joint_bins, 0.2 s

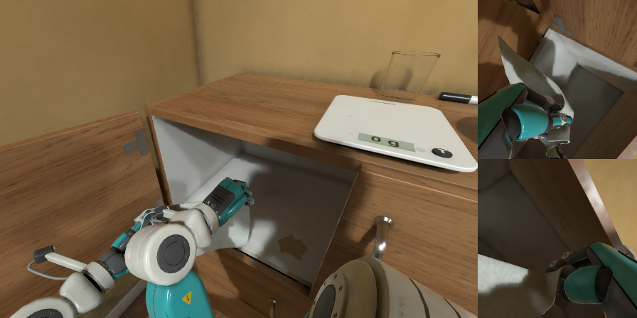R joints 31 -16 8 135 -97 -84 38, 287 -308 685, -5 -70 -71, -12 -70 70, 0, tips 9 31 80, 13 35 82, 2 35 82, -8 30 80, -18 32 72. L joints 63 -2 -56 78 87 -33 126, 399 -203 675, 4 -86 50, -11 49 86, 0, tips 10 -29 83, 14 -35 83, 3 -30 83, -8 -28 80, -18 -30 72. Torso joints 35. Head -60 33. Camera 155 -78 939, 42 -73 -55, -87 -50 0

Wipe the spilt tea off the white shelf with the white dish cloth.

128 128 128 128 128 128 128 0 128 128 128 128 128 128 128 128 128 128 128 128 128 128 128 128 128 128 128 128 128 128 0 128 128 128 128 128 128 128 128 128 128 128 128 128 128 128 128 128 128
